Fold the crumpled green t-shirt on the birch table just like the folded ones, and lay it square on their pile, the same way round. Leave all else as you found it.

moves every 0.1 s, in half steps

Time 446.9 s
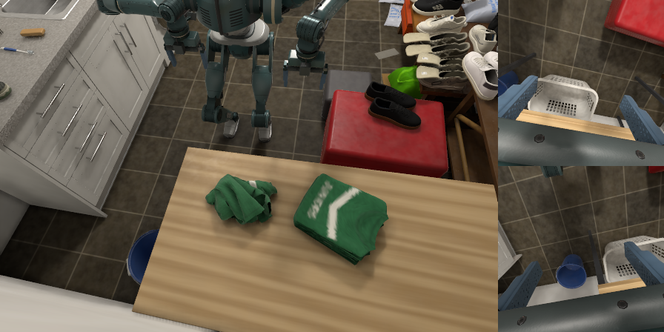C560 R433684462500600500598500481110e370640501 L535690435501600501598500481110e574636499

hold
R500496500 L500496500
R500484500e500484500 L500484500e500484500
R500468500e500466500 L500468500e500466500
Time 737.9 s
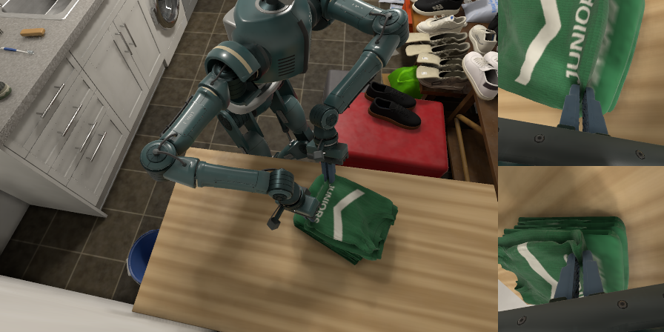C560 R530710323541591492422540548007e435651343 L549710353515587453422540548006e589636431

R491502504498500498500 L493500503499500496500
R491500504498500498500 L491500502
R491500502498500498500 L491500504
R493500503498500498500 L491500504498500498500
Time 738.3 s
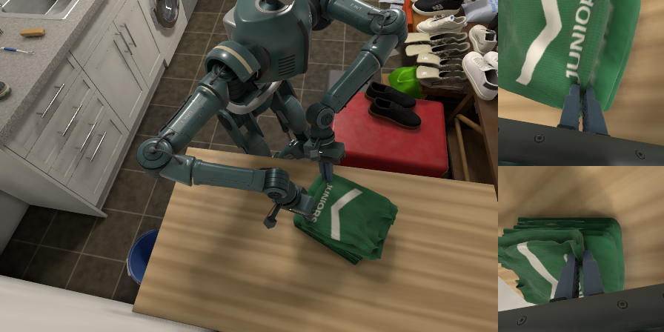C560 R528710323543590491423542548007e433651344 L547710354517586452423542548006e587635430

R493500505498500498500 L493500505
R493500503498500498500 L493500505498500498500
R496500501
hold
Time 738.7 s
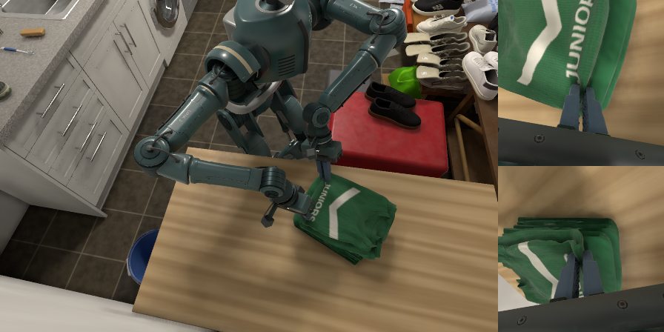C560 R527710324544589490423543547007e431651345 L546710355518585451423543547006e586635429

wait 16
R498498502 L498498502
R495496503498500498500 L495496503498500498500
R495492503 L495494503
R495492503498500498500 L495494503498502498500
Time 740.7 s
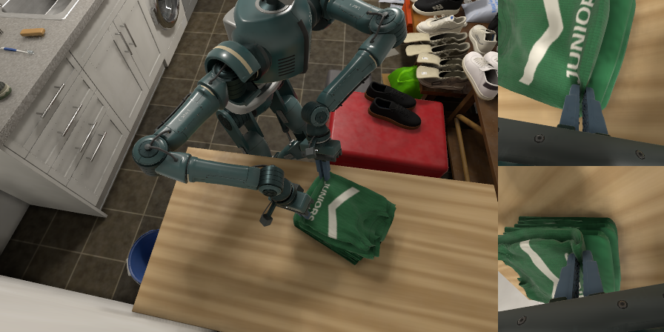C560 R527709325545589489424544547007e429651346 L545709355519585451424544547006e586634429

R496492501498500498500 L495494503498502498500
R496494501498500498500 L495494503498500498500
R495494503498500498500 L493494503498500498500
R495492503498500498500 L495494503498500498500
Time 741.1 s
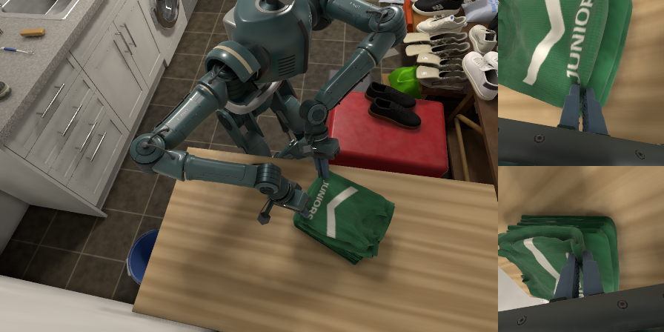C560 R526708325546588488424546547007e428650348 L544708356520584450425546547006e585633429

R495492503499500496500 L495494503498500498500
R495494503 L496494501498500498500
L498496502
hold
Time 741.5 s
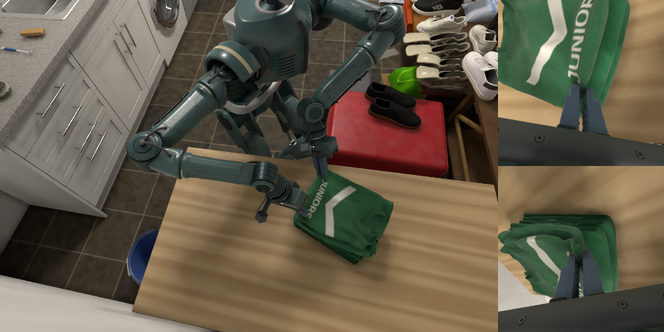C560 R525706326548587488425548546007e426650349 L543706356521583449425548546006e585632429

hold
hold
hold
R500504500 L500506500
R500508500 L500510500
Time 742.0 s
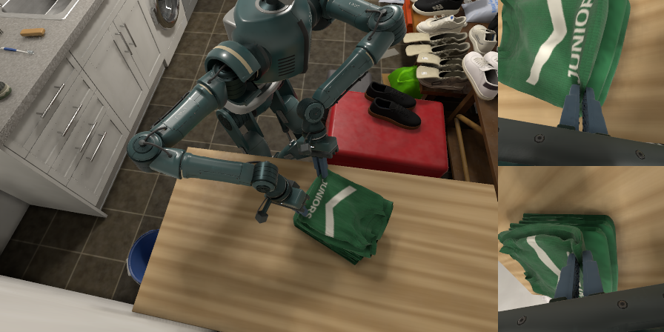C560 R525707326548587488425548546007e426650349 L543707356521583449425548546006e585632429

R500512500 L500512500
R500512500498498500500 L502512498
R502510498 L502512498
R502510498500500500503 L500510500500500500504
